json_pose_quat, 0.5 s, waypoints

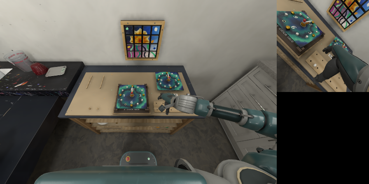R 415 -170 906, 0 0 -100, 97 25 0, 96, tips 15 -12 123, 24 105 124, 7 106 125, -10 41 66, -21 39 59. Base. Head 0 54. Camera 125 -5 1456, 59 0 -81, 0 -100 0
{"arm": {"position": [0.415, -0.170, 0.906], "rotation": [0.002, -0.610, -0.792, -0.001], "gripper": 0.096, "thumb": [0.015, -0.012, 0.123], "index": [0.024, 0.105, 0.124], "middle": [0.007, 0.106, 0.125], "ring": [-0.010, 0.041, 0.066], "little": [-0.021, 0.039, 0.059]}, "base": [0.000, 0.000, 0.000], "head": [-0.001, 0.941]}

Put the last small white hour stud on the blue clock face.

{"arm": {"position": [0.415, -0.170, 0.897], "rotation": [0.000, -0.629, -0.777, -0.004], "gripper": 0.062, "thumb": [0.015, 0.012, 0.124], "index": [0.024, 0.084, 0.125], "middle": [0.007, 0.087, 0.125]}}
